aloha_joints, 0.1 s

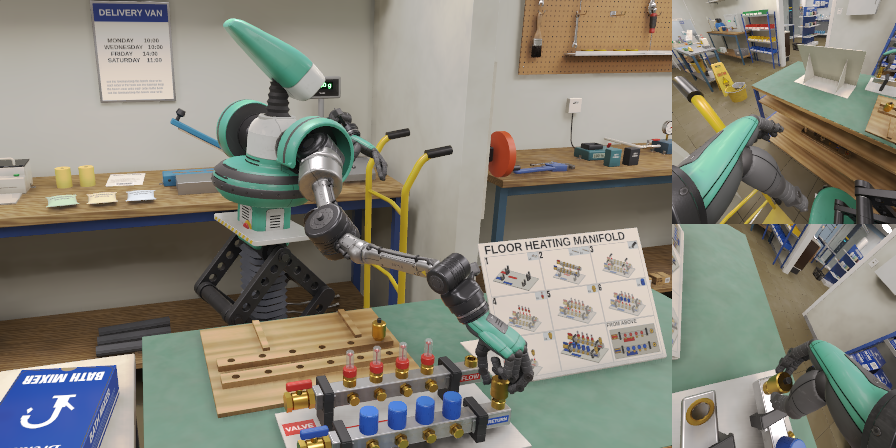R joints -45 51 87 50 66 -61 -25, 13 -877 110, 0 0 -100, 52 -85 0, 29, tips 15 23 124, 25 65 126, 7 69 125, -10 40 66, -21 39 59. L joints 45 45 -33 129 89 -76 27, 336 22 263, -39 -38 -84, -66 75 -3, 96, tips 15 12 123, 21 -106 124, 4 -106 125, -13 -107 122, -28 -104 102. Torso joints 296. Base. Camera -765 -1533 724, 51 80 -31, 84 -54 1
[0.786, 0.781, -0.574, 2.246, 1.551, -1.328, 0.465, 1.00, 0.015, 0.012, 0.123, 0.021, -0.106, 0.124, 0.004, -0.106, 0.125, -0.013, -0.107, 0.122, -0.028, -0.104, 0.102, -0.783, 0.896, 1.519, 0.872, 1.156, -1.068, -0.431, 0.30, 0.015, 0.023, 0.124, 0.025, 0.065, 0.126, 0.007, 0.069, 0.125, -0.010, 0.040, 0.066, -0.021, 0.039, 0.059, 0.296, 0.000, 0.000, 0.000]

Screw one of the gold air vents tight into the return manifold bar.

[0.786, 0.782, -0.574, 2.247, 1.551, -1.327, 0.465, 1.00, 0.015, 0.012, 0.123, 0.021, -0.106, 0.124, 0.004, -0.106, 0.125, -0.013, -0.107, 0.122, -0.028, -0.104, 0.102, -0.813, 0.840, 1.441, 1.055, 0.885, -1.042, 0.163, 0.10, 0.018, 0.049, 0.116, 0.022, 0.054, 0.121, 0.006, 0.055, 0.121, -0.010, 0.040, 0.063, -0.021, 0.039, 0.057, 0.296, 0.000, 0.000, 0.000]
